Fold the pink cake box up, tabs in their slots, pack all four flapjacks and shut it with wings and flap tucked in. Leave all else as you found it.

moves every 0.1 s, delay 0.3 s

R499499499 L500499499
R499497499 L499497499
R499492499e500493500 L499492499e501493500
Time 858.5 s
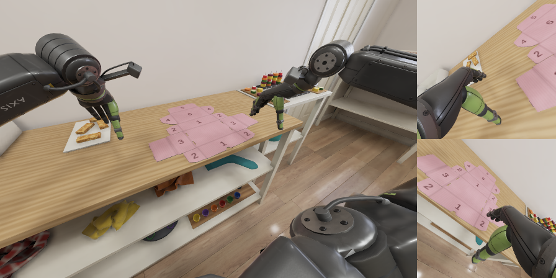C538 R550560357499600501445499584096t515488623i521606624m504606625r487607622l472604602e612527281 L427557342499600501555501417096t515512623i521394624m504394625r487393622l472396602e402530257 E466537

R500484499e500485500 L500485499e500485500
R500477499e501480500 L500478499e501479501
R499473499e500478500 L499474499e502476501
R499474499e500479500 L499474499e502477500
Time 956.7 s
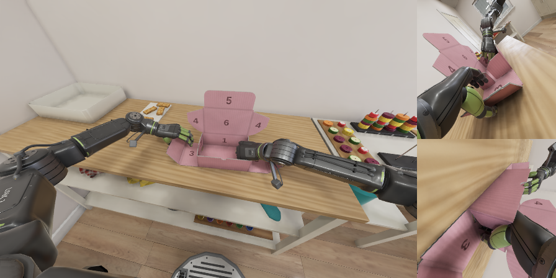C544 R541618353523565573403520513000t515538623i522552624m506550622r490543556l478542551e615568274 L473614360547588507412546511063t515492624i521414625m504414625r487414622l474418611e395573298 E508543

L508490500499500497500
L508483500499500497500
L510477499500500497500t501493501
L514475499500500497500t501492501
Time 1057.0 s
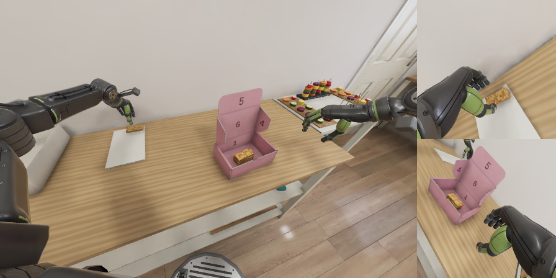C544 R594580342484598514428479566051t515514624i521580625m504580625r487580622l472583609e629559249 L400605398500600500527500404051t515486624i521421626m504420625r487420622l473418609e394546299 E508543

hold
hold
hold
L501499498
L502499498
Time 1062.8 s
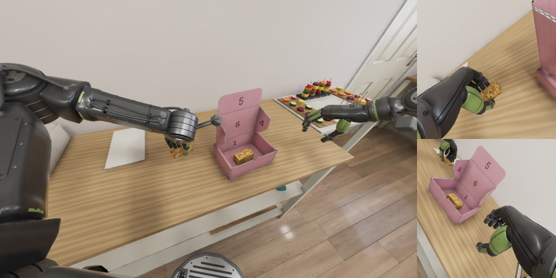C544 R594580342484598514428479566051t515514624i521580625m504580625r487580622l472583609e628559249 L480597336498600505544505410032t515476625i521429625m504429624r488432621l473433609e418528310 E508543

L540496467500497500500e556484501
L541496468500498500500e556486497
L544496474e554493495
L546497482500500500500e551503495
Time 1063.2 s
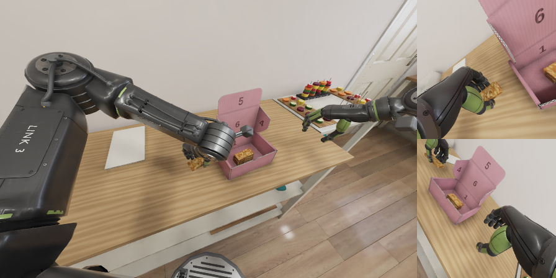C544 R594580342484598514428479566051t515514624i521580625m504580625r487580622l472583609e628559249 L498596322498600505547506412032t515476625i521429625m504429624r488432621l473433609e441524313 E508543

L548498496501501500500e544519500
L549499508501503500500e537532503
L548499517501504499500e533533501
L545500522501505499500e530526497
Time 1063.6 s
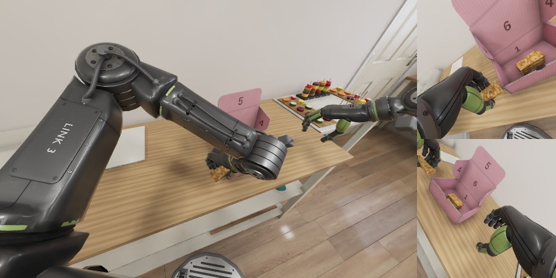C544 R594580342484598514428479566051t515514624i521580625m504580625r487580622l472583609e628559250 L518595315497600506547507412032t515476625i521429625m504429624r488432621l473433609e462525312 E508543

L537501530501504500500e523519496
L527502538501504500500t502491498i499507499r499501500e516520498
L511503545e504518502
L498504548e493520506
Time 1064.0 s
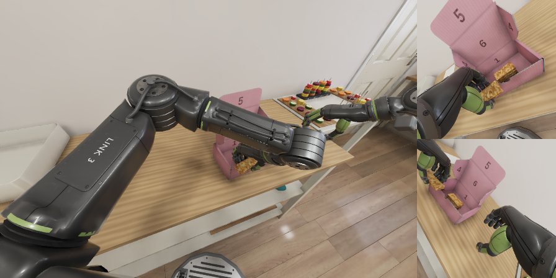C544 R594580342484598514428479566051t515514624i521580625m504580625r487580622l472583609e628559250 L537595324497600506542507410032t515476625i521429625m504429624r488432621l473433609e475537311 E508543

L491503543
L491502532
L494501517
hold
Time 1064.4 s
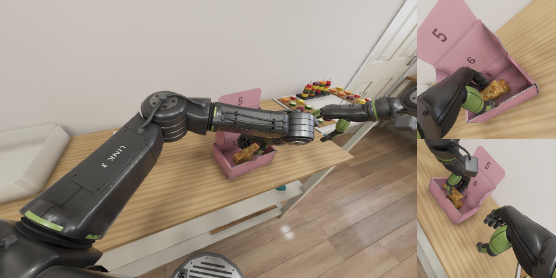C544 R593580342484598514428479566051t515514624i521580625m504580625r487580622l472583609e628559249 L540597343497600506540507409032t516475624i521428626m504429624r487432622l473433609e475544312 E508543

hold
hold
hold
hold
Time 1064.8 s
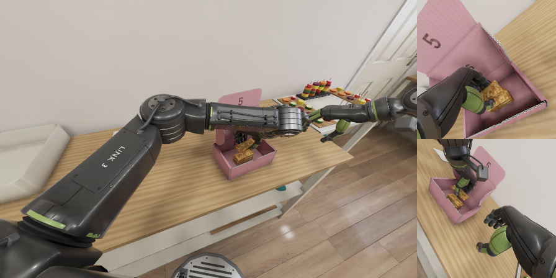C544 R594580342484598514428479566051t515514624i521580625m504580625r487580622l472583609e628559249 L539598347497600507540508409032t516475624i521428626m504429624r487432622l473433609e474545313 E508543

L498498500
L497498500
hold
Lt500491498i500509499r500502500
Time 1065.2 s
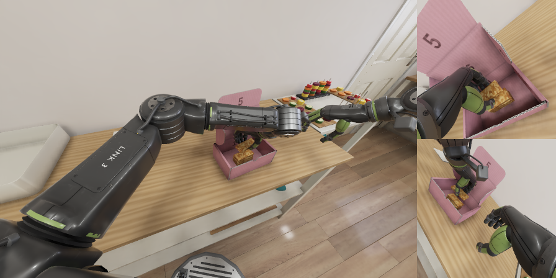C544 R594580342484598514428479566051t515514624i521580625m504580625r487580622l472583609e628559249 L539597347497600507540508409032t516475624i521428626m504429624r487432622l473433609e474545313 E508543

L499499499
hold
L499505499499500499500
L499515499497500498500
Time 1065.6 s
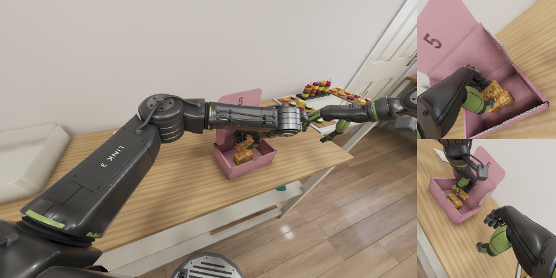C544 R594580342484598514428479566051t515514624i521580625m504580625r487580622l472583609e628559249 L538597347497600507540508409032t515475624i521429626m504429624r487433622l473433609e473545313 E508543

L498520500496500498500e499520502
L498519500496500498500e499524502
L498516499497500499500e500518501
L498512499e502508500
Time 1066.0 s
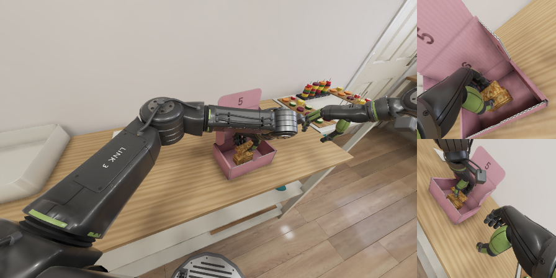C544 R594580342484598514428479566051t515514624i521580625m504580625r487580622l472583609e628559249 L538603348499600504540504409032t515475624i521429626m504429624r487433622l473433609e472549313 E508543

L499508499e502504499
hold
hold
hold
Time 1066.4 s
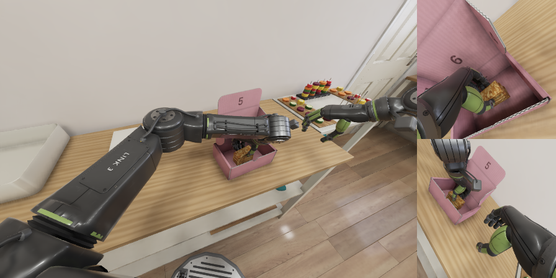C544 R594580342484598514428479566051t515514624i521580625m504580625r487580622l472583609e628559249 L538608348500600501540501408032t515475624i521429626m504429624r487433622l473433609e472554314 E508543

hold
Lt500496499i500504499
Lt500499500i500500501r500500501
Lt500502500i500498500m500498500r500498500l500498500
Lt500504500i500496500m500495500r500495500l500495500
Lt500507500i500492499m500494501r500490499l500488500
Li500494499m500498501
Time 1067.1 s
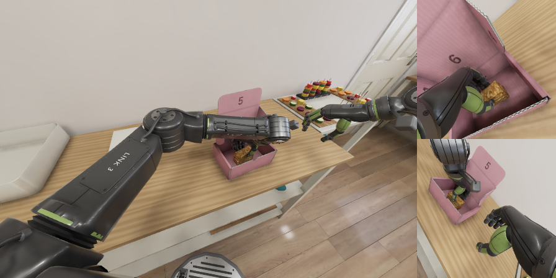C544 R594580342484598514428479566051t515514624i521580625m504580625r487580622l472583609e628559250 L538608348500600501540501408033t515477624i521428627m504429624r487432622l473433609e472554314 E508543

Lt500503500i500498499m500499501
Lr501499500
L499491499501500500500i500502500
L499477498503500501500
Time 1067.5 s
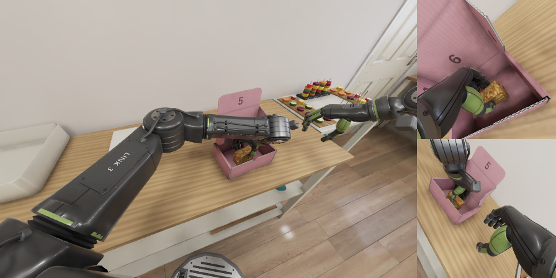C544 R594580342484598514428479566051t515514624i521580625m504580625r487580622l472583609e628559249 L538608348500600501540501408046t515483624i521421626m504424625r487423622l473421609e472554314 E508543

L501468489505500502500t500503500i500498500m500497500r500497500l500497500
L504469473504500502500
L505478459503500501500
L503487451e510487495
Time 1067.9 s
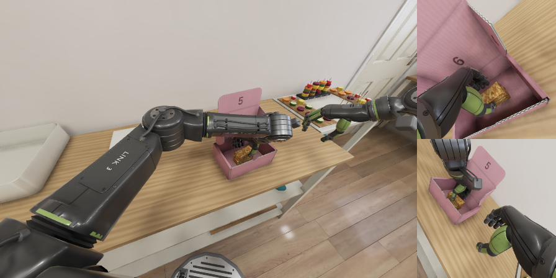C544 R594580342484598514428479566051t515514624i521580625m504580625r487580622l472583609e628559249 L538602347499600504540504409045t515483624i521423626m504423625r488423622l473420609e473550313 E508543

L492493452500499500500e504484497
L476496459499497500500e489483502
L461498468499496500500e478486506
L453498474499495500500e473483506
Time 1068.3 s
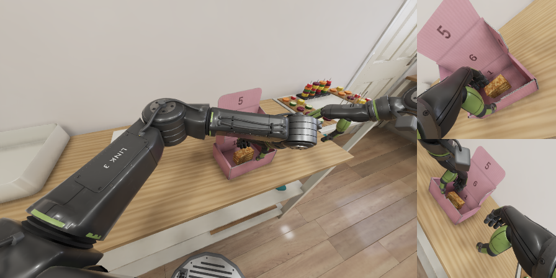C544 R594580342484598514428479566051t515514624i521580625m504580625r487580622l472583609e628559250 L540595330497600508540508409051t515486624i521420625m504421625r487420622l473418609e475544312 E508543

L449499479498497498500t500511500i500489500m500488500r500489500l500492499e465474504
L447498485498500495500t500523500i500477500m500477500r500477500l500483495e454464501
L448497493498503492500t500524499m500476500l500482494e442470500
L451497501497507489500e431487499
